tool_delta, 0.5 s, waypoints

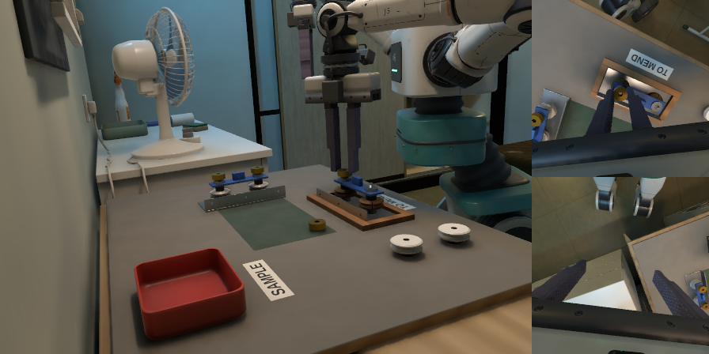R 112 20 1179, 0 100 0, -16 0 -99, 128. L 133 186 787, 0 100 0, 80 0 -60, 25. Base. Camera 273, -2 24 97, 100 8 0

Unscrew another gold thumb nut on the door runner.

R500500500 L499499501500500382475 B500500500
